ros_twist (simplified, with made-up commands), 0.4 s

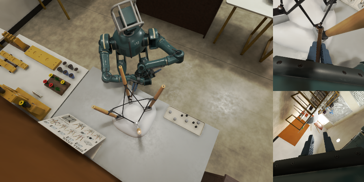R 257 250 799, -39 92 -1, -76 -31 57, 28. L 478 -6 857, 58 -39 -71, -45 -88 11, 12. Base. Camera 1003 37 2003, -41 -2 -91, 9 99 -6

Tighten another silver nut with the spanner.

right_twist: {linear: {x: 0.000, y: 0.000, z: 0.000}, angular: {x: 0.00, y: 0.00, z: 0.00}}
right_gripper: {position: 0.028}
left_twist: {linear: {x: 0.008, y: -0.014, z: -0.001}, angular: {x: 0.00, y: 0.00, z: 0.17}}
left_gripper: {position: 0.000}
cmd_vel: {linear: {x: 0.000, y: 0.000}, angular: {z: 0.000}}
